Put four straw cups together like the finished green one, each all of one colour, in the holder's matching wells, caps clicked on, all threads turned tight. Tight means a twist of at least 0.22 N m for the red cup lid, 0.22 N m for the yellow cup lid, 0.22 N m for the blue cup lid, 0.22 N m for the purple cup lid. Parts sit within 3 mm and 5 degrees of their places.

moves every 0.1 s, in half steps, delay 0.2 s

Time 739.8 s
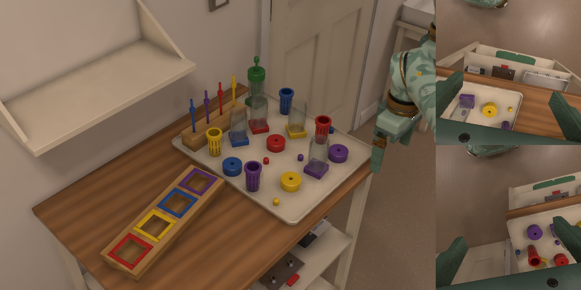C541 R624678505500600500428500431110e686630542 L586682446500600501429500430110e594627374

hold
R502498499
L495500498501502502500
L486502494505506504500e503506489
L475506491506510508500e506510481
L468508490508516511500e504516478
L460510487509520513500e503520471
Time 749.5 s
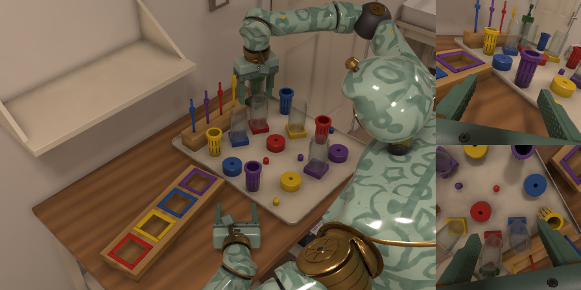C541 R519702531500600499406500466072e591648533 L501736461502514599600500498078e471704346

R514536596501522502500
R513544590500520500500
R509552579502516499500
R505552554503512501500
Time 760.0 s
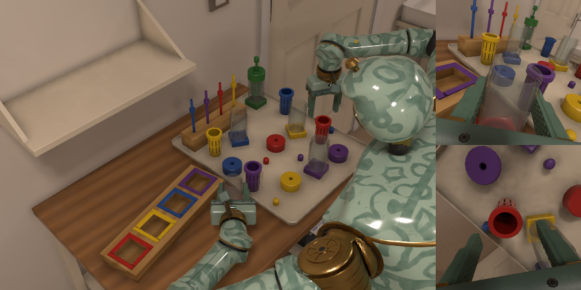C541 R571729545500600500403500474070e642668536 L499736479502514599600500498054e469707362

R502522499501498502500
R505542497
R505540497
R504524498
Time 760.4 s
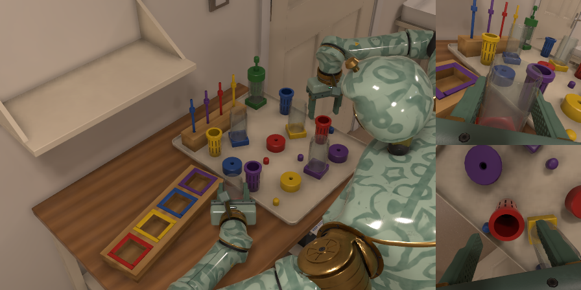C541 R572733545500600500404500474070e643669536 L499736479502514599600500498054e469707362

hold
hold
hold
R499500498500500500460
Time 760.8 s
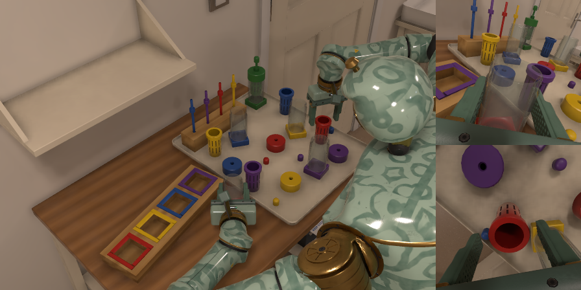C541 R572737544499600500404500474070e643670536 L499736479502514599600500498054e469707362

R499500498500500500460
R500500500500500500460
R500500500500500500490
R498482496500500500490
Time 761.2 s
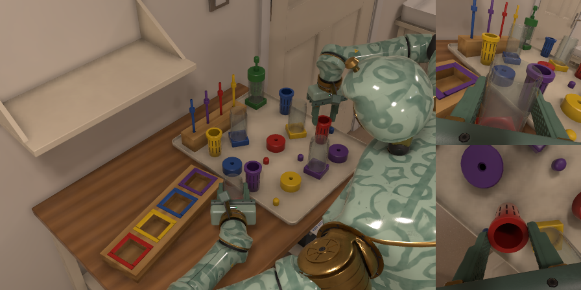C541 R572737544499600500404500474049e643670536 L499736479502514599600500498054e469707362

R493452490500500500490
R474434473
R449434450e451458510
R432446434
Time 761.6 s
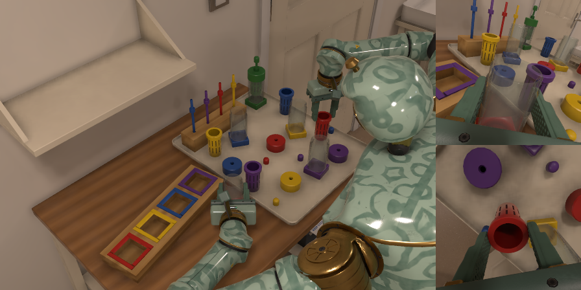C541 R569728542499600500404499474049e642668537 L499736479501514599600500498054e469707362

R425456426
R424466423
R421468422
R420468420
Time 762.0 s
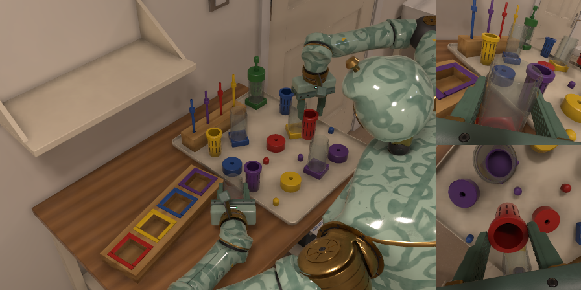C541 R554718527500600501404500474049e625658539 L500736479502514599600500498054e469707362

R423468421
R421468422
R421468422e403468474
R421470422
